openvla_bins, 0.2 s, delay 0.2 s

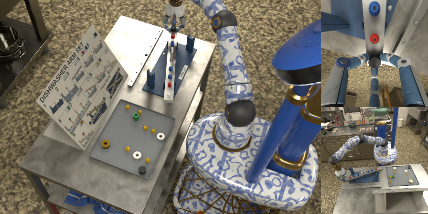R 64 -382 1816, -3 57 82, -83 -48 30, 27, tips 0 -21 147, 19 11 147, -18 11 147. Base. Camera 1360, 3 -56 -83

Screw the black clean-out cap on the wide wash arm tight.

128 128 128 127 149 159 14 128 133 125 123 125 123 133 125 123 128 128 128
